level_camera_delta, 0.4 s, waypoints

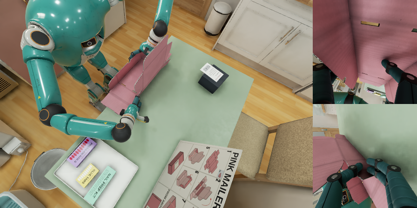R -22 677 332, 21 53 82, -13 85 -51, 8, tips 0 -13 145, 12 12 146, -12 12 146. L -31 686 567, -43 85 -30, 82 23 -52, 79, tips 0 48 145, 12 -46 146, -12 -48 147. Base. Camera 717, 9 90 43, 99 -10 0

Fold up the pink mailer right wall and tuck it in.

R460492523498528500500t500500501i500500500m500500500 L497509503503500503497t500499500i500501500m500502500 B500500500
